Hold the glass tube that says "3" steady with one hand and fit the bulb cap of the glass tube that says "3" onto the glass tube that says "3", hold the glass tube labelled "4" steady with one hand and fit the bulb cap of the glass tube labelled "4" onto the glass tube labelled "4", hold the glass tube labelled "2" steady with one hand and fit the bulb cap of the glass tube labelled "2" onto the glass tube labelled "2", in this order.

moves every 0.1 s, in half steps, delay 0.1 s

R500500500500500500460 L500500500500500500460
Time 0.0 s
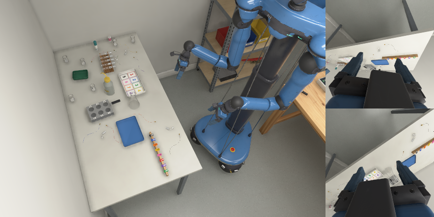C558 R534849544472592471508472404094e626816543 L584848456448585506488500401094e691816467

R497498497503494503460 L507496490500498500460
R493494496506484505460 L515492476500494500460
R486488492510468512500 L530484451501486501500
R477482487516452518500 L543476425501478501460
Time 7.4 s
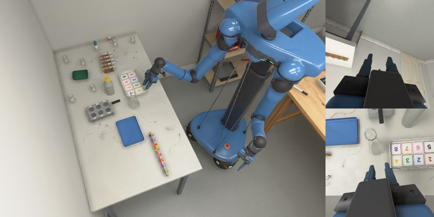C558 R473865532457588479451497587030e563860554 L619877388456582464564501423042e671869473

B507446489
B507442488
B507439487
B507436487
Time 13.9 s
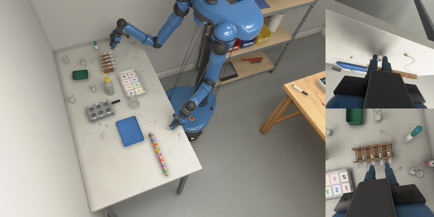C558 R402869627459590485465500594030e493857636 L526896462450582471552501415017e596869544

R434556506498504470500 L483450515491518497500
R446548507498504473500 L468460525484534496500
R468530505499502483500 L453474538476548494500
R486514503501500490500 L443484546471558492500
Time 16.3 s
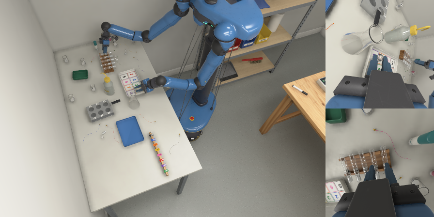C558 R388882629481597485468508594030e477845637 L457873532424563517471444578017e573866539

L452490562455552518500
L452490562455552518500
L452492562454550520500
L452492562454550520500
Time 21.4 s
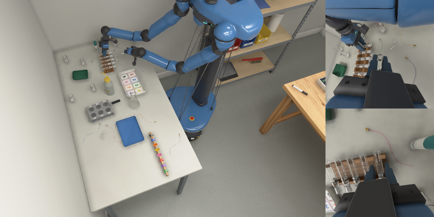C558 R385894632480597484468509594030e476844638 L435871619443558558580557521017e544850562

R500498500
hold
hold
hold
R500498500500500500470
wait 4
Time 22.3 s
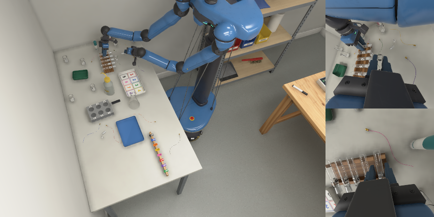C558 R384894632480597484468509594018e476844638 L435871619443558558580557521017e544850562

hold
hold
R500488500
R500476500
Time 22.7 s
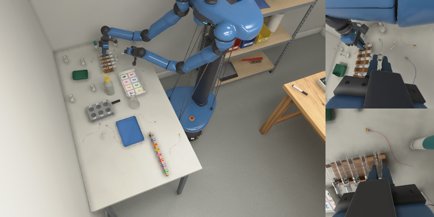C558 R384893632480597484468509594017e476844638 L435871619443558558580557521017e544850562

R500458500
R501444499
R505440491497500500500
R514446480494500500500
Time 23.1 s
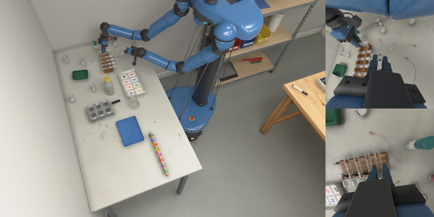C558 R385882631480597484468509594017e475843638 L435871619443558558580557521017e544850562

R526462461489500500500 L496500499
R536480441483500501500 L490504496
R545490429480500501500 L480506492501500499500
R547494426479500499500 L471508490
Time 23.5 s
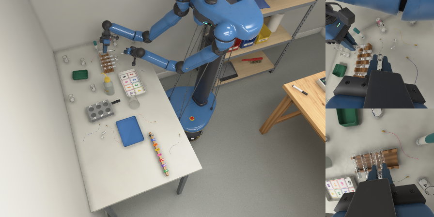C558 R392877619479594473468519593017e480848635 L432872618444558559580556521017e542848561

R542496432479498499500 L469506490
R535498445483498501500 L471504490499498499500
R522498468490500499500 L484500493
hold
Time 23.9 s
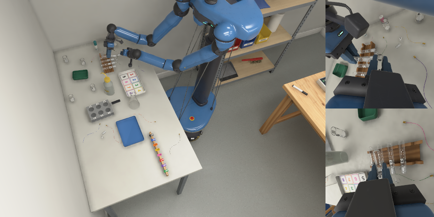C558 R400876607479590462468530590017e486853633 L427873616444559558580556522017e537844561

hold
hold
hold
L501504501500502503500
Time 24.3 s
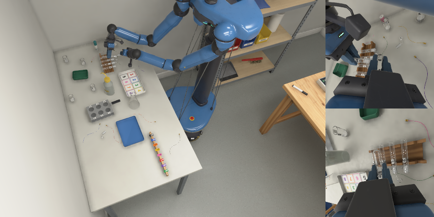C558 R400876607480590462468531590017e486852633 L427873616444559558580556522017e537844561

L503508500499504507500
L503514497496504510500
L503516497495504511500
hold
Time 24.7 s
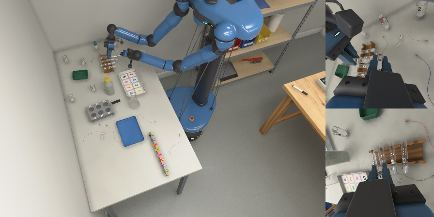C558 R400876607480590462468531590017e486852633 L427876616442557559578560518017e538846561

hold
hold
L500500500
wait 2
L499500499499500504500
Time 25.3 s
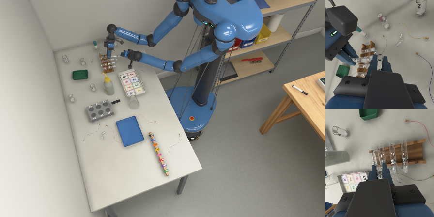C558 R400876607480590462468531590017e486852633 L427877616441556558577562517017e539846561

L496502499497500509500
L493502499497500509500
L491500497499500507500
L489496498
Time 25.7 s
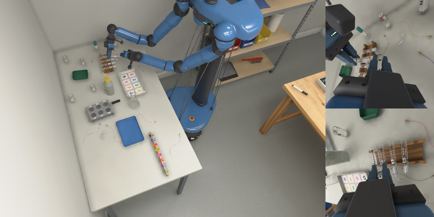C558 R400876607480590462468531590017e486852633 L426877616439554558573566516017e539847561

L489496498
L490496496
L493498496
hold
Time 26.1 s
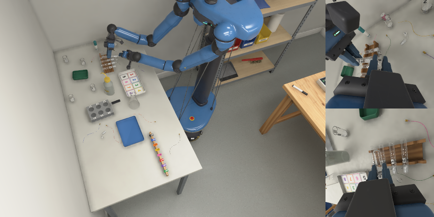C558 R400876607479590462468531590017e486852633 L423877615438553558573567516016e537845561

L497498500
R503500500
hold
L499498499
L491496497
L484496496
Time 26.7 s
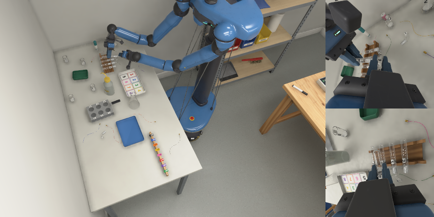C558 R400876607479590462468531590017e486853633 L423877615438553558573567516016e536844561

L481494493
L483496495
L481494493
L481494493
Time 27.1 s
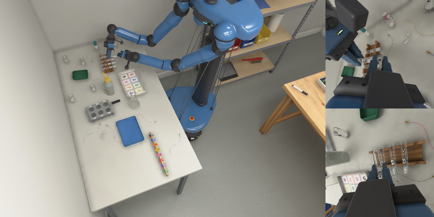C558 R399876607478590462467530590017e486853633 L420876614439554558573566516017e533841561

L480494492
L481494493
L483494495
L484494493
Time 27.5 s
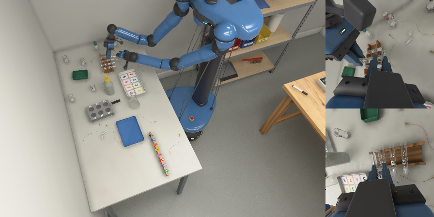C558 R398876607477589462467530589017e486853633 L419876614440554559574566515017e532839561

hold
hold
L486494495
L487494496
L496496499
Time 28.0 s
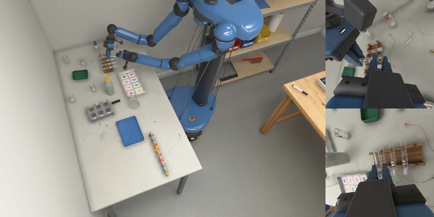C558 R398876607477589462467530589017e486853633 L418876614440554559574566515017e531839561

L506498500
L511498502
L513500504
hold
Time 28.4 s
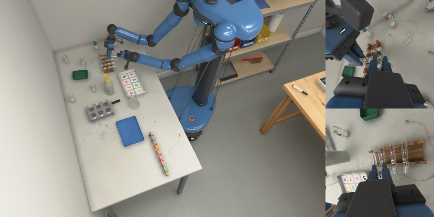C558 R400876607479590462467531589017e486853633 L420876614438554557573566517017e534842561

R499500499500500500500
hold
hold
hold
L506500503499502501520
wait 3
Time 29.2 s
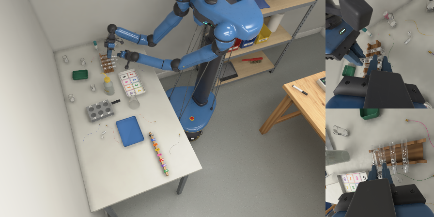C558 R400876607479590462467531589017e487853633 L420876614438553557573567517017e534842561

hold
R500498500
L503494497
R501498501 L505486491503498500500
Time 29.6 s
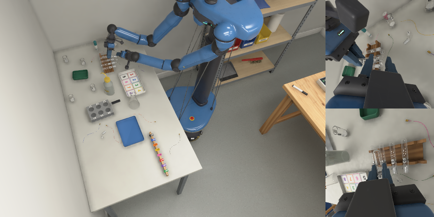C558 R400876607479590462467531589017e486853633 L421876614438553557572567516037e535843561

L511470486
R500500503 L518452481500500500500
R495500511504500498500 L521444481
R484498526510498498500 L517448485
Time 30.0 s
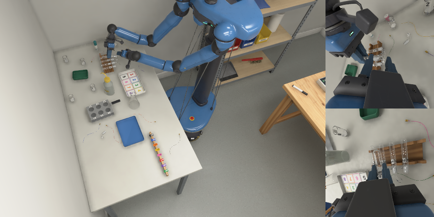C558 R400876607479590462467531589017e486853633 L423870611437553557572567517037e538846559

R470498543515498495500 L511464491
R458500559520500491500 L503480497
R452500568522500491500
R454502572524498492500
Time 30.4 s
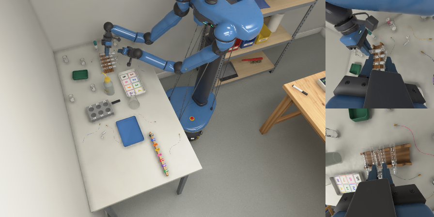C558 R392876618485595473468521592017e476844635 L426861609438553557572567517037e539847558

R461508562521498492500
R472520545515500495500 L501498499
R482534527510500498500
R495548511
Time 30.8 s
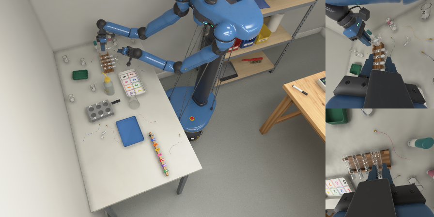C558 R385879630490598485468511594017e469837637 L426861609438553557572567517037e539847558

R500552503503500500500
R500548500
R499536499
R501526499
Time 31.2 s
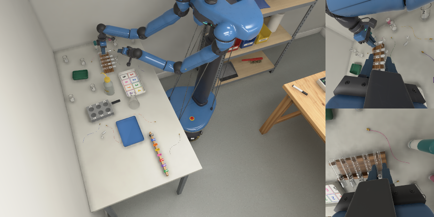C558 R384891631491599488468508594017e469837637 L426861609438553558572567517037e539847558

R503514500
hold
R500500500
hold
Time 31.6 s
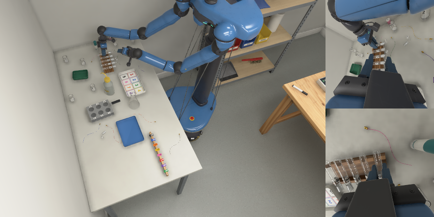C558 R384894631490599488468508594017e470838637 L426861609438553558572567517037e539847558

hold
R500498500500500500513 L500498500500500500506
hold
hold
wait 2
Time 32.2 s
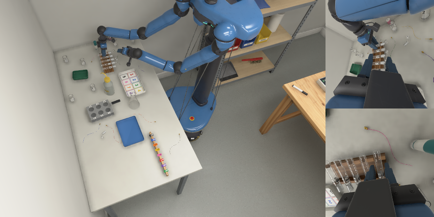C558 R384893631490599488468508594030e470838637 L426861609438553558572567517043e539847558

hold
R501492501 L505498489501496499500
R501478501 L513494471504490498500
R503458500 L524490443507484498500
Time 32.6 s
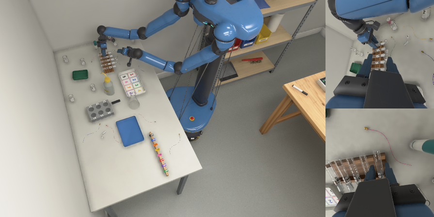C558 R384891632490599488468508594030e470838637 L427861606436553556572566521043e541848557

R503436500 L534486411510474498500
R506428497500498503500 L542484388513468495500
R512428487499496507500 L547488383515464492500
R524442465500492514500 L549492378514462491500
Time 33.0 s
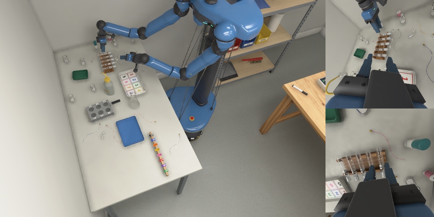C558 R385879631488599488467508594030e470837637 L434858586427551547568562539043e549855551

R542462438501488523500 L549494378514462491500
R560476416498484526500 L550496377514460491500
R572482403498480526500 L551498375514460491500
R581486400496478524500 L553498374515458492500
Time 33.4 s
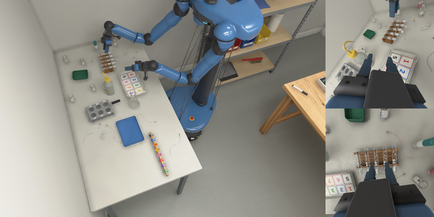C558 R397870614471595485455501589030e485851630 L446857556419552527555550567043e565863543

R585488401496476519500 L554500375515458492500
R586490403496476516500 L556504380514458491500
R588492404496474513500 L559504379515456492500
R588492407496474510500 L562506379515454492500
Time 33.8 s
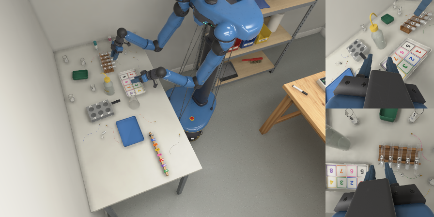C558 R417867592462590476440495580030e501860625 L459857529417555506532539587043e575866540

R587492411496474507500 L563506381515454492500
R574496427496478504500 L566506381515454495500
R552498450497484503500 L570508382515454495500
R529498472499490501500 L573508385515452495500
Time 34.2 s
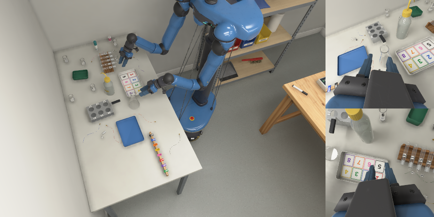C558 R432866576462587469428494569030e511864622 L474859502420559485501526596043e582868538

R511500488 L576510387514452497500
L579510390516452498500
L585510393516450498500
L589508394514450500500
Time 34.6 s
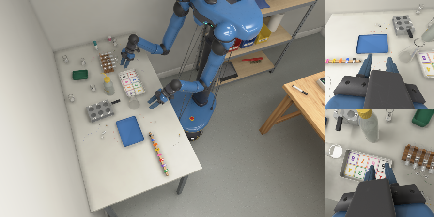C558 R434866575463587468427494568030e511864622 L491861478431563465467515593043e586868537

L592508397514450500500
L595510400513450501500
L598510402513448504500
L601510408513448504500
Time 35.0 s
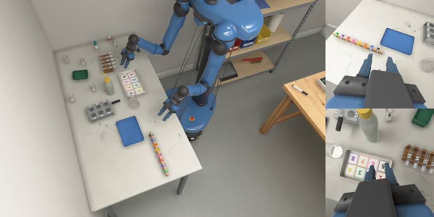C558 R434866575463587468427494568030e511864622 L509862459444566450438506578043e588868536

L603510411513448504500
L606512413513448504500
L611512417513446504500
L612512422511446505500
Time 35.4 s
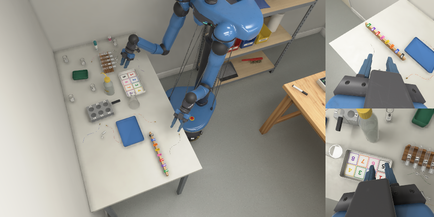C558 R434866575463587468427494568030e511864622 L535865437466571438410495544043e589868531

L614514426511446505500
L618514430512446508500
L620514434512444508500
L621516438510444507500
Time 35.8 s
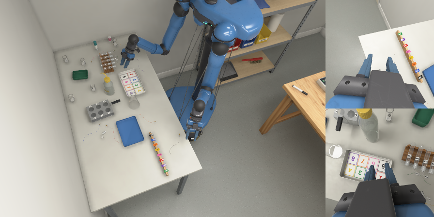C558 R434866575463587468427494568030e511864622 L561868422488576436401487504043e590866523

L621516441510444507500
L623518445510442507500
L624518450512442508500
L625520455512442508500
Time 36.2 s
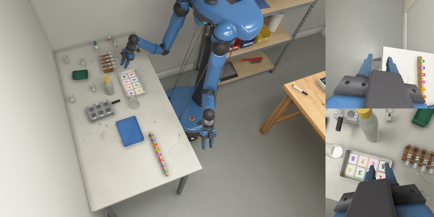C558 R434866575463587468427494568030e511864622 L588872409510581442410483461043e592863513

L626520459510440507500
L629522465511438505500
L628522469514436505500
L628522475516434504500
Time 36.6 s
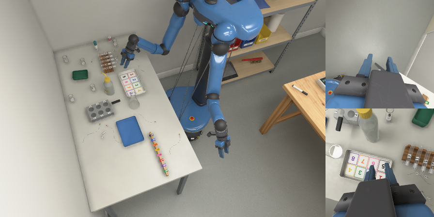C558 R434866575463587468427494568030e511864622 L612877402527586456434484427043e596859503

L630522479517432502500
L621518488520434499500
L605514497521442498500
L571508501516458498500
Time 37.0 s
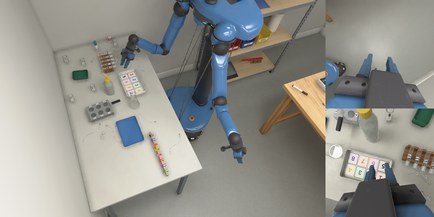C558 R434866575463587468427494568030e511864622 L642882398542590490482498402043e606843482

L531500502507480498500
hold
L499498501
hold
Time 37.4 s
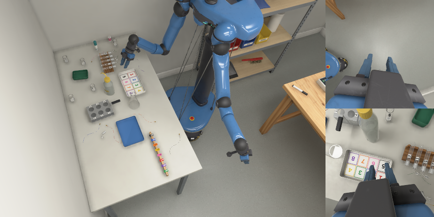C558 R434866575463587468427494568030e511864622 L646882399543590497491501400043e608839479

B500501498
B500502493
B500504485
B500505477
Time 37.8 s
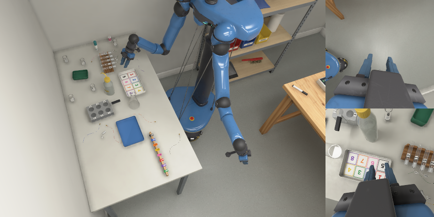C558 R434866577463587468428494569030e512864622 L643882397543590496490501401043e607840478

B501507469
B501509462
B501511455
B501512449
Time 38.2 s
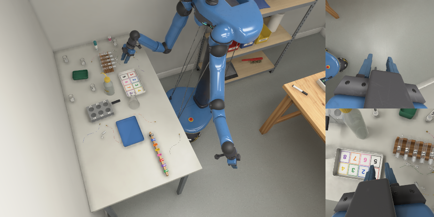C558 R433866592459587473437494577030e517864628 L619882388542590491477501403043e593840472

B502513443
B502514437
B502516432
B502517428
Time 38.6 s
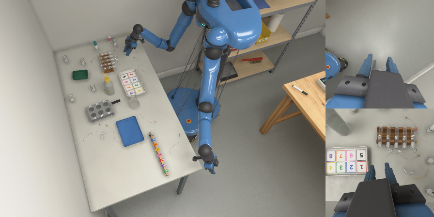C558 R437866615455587482453494588030e526864634 L581882379539590483459501409043e571840467

B502517425
B502518423
B503519420
B503519419
